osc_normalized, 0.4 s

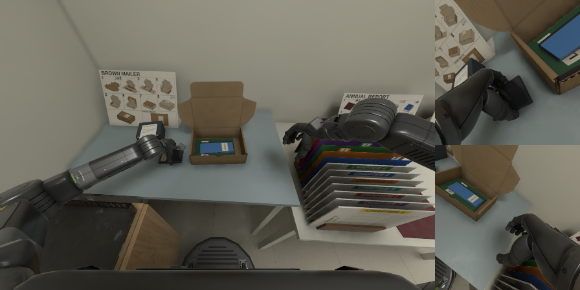R 395 -264 192, -9 13 -99, 99 16 -7, 62, tips 15 8 125, 21 85 125, 4 86 125, -12 87 121, -28 88 109. L 497 220 15, 2 0 -100, -100 -4 -2, 71, tips 15 -5 125, 21 -90 126, 4 -91 125, -12 -92 121, -28 -90 109. Base. Head 0 49. Camera 69 -1 587, 66 0 -75, 0 -100 0

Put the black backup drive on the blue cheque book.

[0.007, 0.003, -0.002, 0.000, 0.000, 0.000, -0.31, 0.000, 0.000, 0.000, 0.000, 0.000, 0.000, 0.000, 0.000, 0.000, 0.000, 0.000, 0.000, 0.000, 0.000, 0.000, 0.002, -0.012, 0.420, 0.000, 0.000, 0.000, -0.16, 0.000, 0.000, 0.000, 0.001, 0.012, 0.001, 0.000, 0.007, 0.001, 0.000, 0.008, -0.001, 0.000, 0.000, 0.000, 0.000, 0.000, 0.000, 0.000, 0.000]
